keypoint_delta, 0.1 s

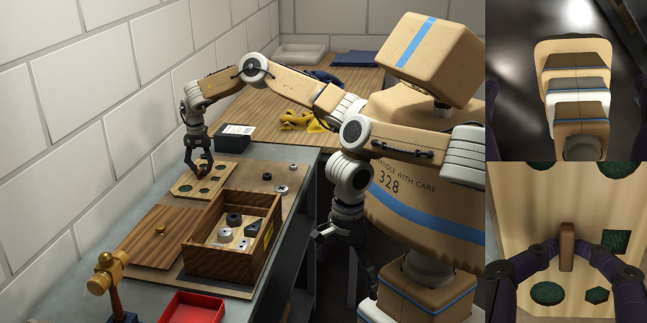R -190 770 1460, 0 100 0, 95 0 -31, 10, tips 0 -13 147, 0 13 147. L 169 668 785, 0 100 0, -56 0 83, 126, tips 0 75 146, 0 -74 147. Camera 815, -3 45 89, 100 6 0

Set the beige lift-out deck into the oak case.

R500499500508501498490501504t500532479i500455466 L500500500
